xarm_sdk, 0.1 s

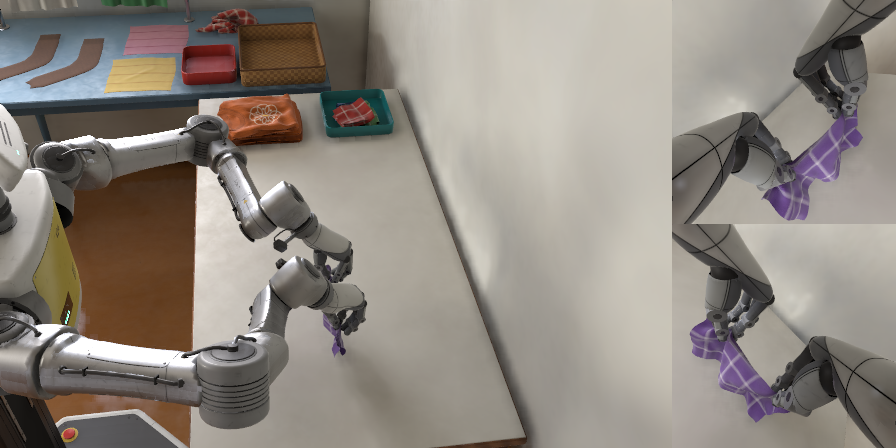R 668 -19 131, 0 3 -100, 95 31 1, 0, tips 17 40 135, 26 52 135, 6 52 136, -11 51 131. L 666 108 130, 0 -1 -100, -97 25 -1, 0, tips 17 -41 135, 23 -54 136, 7 -54 136, -11 -51 131. Base. Camera 498 -952 1288, 12 73 -68, 99 -14 2
right.set_servo_cartesian([667.8, -19.5, 131.3, 179.7, -1.6, 108.0])
right.set_gripper_position(0)
right.move_thumb(16.7, 40.2, 135.3)
right.move_index(25.9, 51.8, 134.9)
right.move_middle(5.9, 52.1, 135.6)
right.move_ring(-11.0, 51.4, 131.0)
left.set_servo_cartesian([666.2, 107.6, 129.9, -179.6, -0.6, -104.3])
left.set_gripper_position(0)
left.move_thumb(16.9, -41.5, 135.4)
left.move_index(22.6, -54.2, 135.7)
left.move_middle(7.4, -53.9, 135.7)
left.move_ring(-11.3, -51.1, 131.4)
base.move(0.0, 0.0, 0.0)

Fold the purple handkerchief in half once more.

right.set_servo_cartesian([651.0, -17.4, 131.0, 179.8, -0.7, 110.5])
right.move_thumb(19.7, 67.1, 124.4)
right.move_index(20.7, 39.0, 129.3)
right.move_middle(6.1, 44.6, 131.1)
right.move_ring(-11.0, 51.9, 131.0)
left.set_servo_cartesian([650.4, 111.1, 129.6, -179.6, 3.2, -106.3])
left.move_thumb(19.7, -68.4, 123.9)
left.move_index(21.0, -38.8, 129.2)
left.move_middle(6.1, -45.4, 131.3)
left.move_ring(-11.3, -51.0, 131.4)
